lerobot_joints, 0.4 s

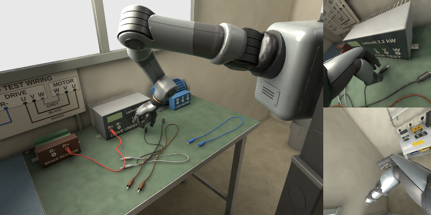R joints 6 86 51 122 -100 92 -56, 450 -306 566, 76 52 -39, 42 -85 -32, 96, tips 17 -13 122, 29 106 123, 6 107 125, -18 107 121. L joints 68 107 -105 118 -134 59 -53, 375 483 47, 8 -5 -100, -24 -97 4, 24, tips 17 -27 123, 25 -67 124, 6 -67 124, -13 -40 66. Torso joints 676. Base. Camera -474 518 566, 88 -11 -46, -14 -99 -3
{"right_j1.pos": 5.6, "right_j2.pos": 86.1, "right_j3.pos": 51.2, "right_j4.pos": 121.7, "right_j5.pos": -99.6, "right_j6.pos": 91.8, "right_j7.pos": -56.1, "right_grip.pos": 100, "right_thumb_x.pos": 16.8, "right_thumb_y.pos": -12.7, "right_thumb_z.pos": 121.9, "right_index_x.pos": 29.1, "right_index_y.pos": 106.0, "right_index_z.pos": 123.5, "right_middle_x.pos": 5.6, "right_middle_y.pos": 107.0, "right_middle_z.pos": 124.6, "right_ring_x.pos": -18.0, "right_ring_y.pos": 106.8, "right_ring_z.pos": 121.1, "left_j1.pos": 67.6, "left_j2.pos": 106.7, "left_j3.pos": -105.4, "left_j4.pos": 118.1, "left_j5.pos": -133.7, "left_j6.pos": 59.0, "left_j7.pos": -53.0, "left_grip.pos": 25, "left_thumb_x.pos": 17.1, "left_thumb_y.pos": -27.0, "left_thumb_z.pos": 123.2, "left_index_x.pos": 25.4, "left_index_y.pos": -67.4, "left_index_z.pos": 124.5, "left_middle_x.pos": 5.6, "left_middle_y.pos": -67.1, "left_middle_z.pos": 124.2, "left_ring_x.pos": -13.1, "left_ring_y.pos": -40.5, "left_ring_z.pos": 66.2, "t1.pos": 675.7, "forward.pos": 0.0, "left.pos": 0.0, "turn_left.pos": 0.0}

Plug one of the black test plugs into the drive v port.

{"right_j1.pos": 5.6, "right_j2.pos": 86.1, "right_j3.pos": 51.3, "right_j4.pos": 121.7, "right_j5.pos": -99.6, "right_j6.pos": 91.8, "right_j7.pos": -56.1, "right_grip.pos": 100, "right_thumb_x.pos": 16.8, "right_thumb_y.pos": -12.7, "right_thumb_z.pos": 121.9, "right_index_x.pos": 29.1, "right_index_y.pos": 105.9, "right_index_z.pos": 123.5, "right_middle_x.pos": 5.6, "right_middle_y.pos": 107.0, "right_middle_z.pos": 124.6, "right_ring_x.pos": -18.0, "right_ring_y.pos": 106.8, "right_ring_z.pos": 121.1, "left_j1.pos": 65.2, "left_j2.pos": 99.9, "left_j3.pos": -105.7, "left_j4.pos": 111.3, "left_j5.pos": -132.2, "left_j6.pos": 59.7, "left_j7.pos": -46.7, "left_grip.pos": 18, "left_thumb_x.pos": 17.0, "left_thumb_y.pos": -30.3, "left_thumb_z.pos": 122.6, "left_index_x.pos": 25.5, "left_index_y.pos": -65.3, "left_index_z.pos": 124.0, "left_middle_x.pos": 5.6, "left_middle_y.pos": -65.0, "left_middle_z.pos": 123.7, "left_ring_x.pos": -13.1, "left_ring_y.pos": -40.0, "left_ring_z.pos": 65.3, "t1.pos": 675.7, "forward.pos": 0.0, "left.pos": 0.0, "turn_left.pos": 0.0}
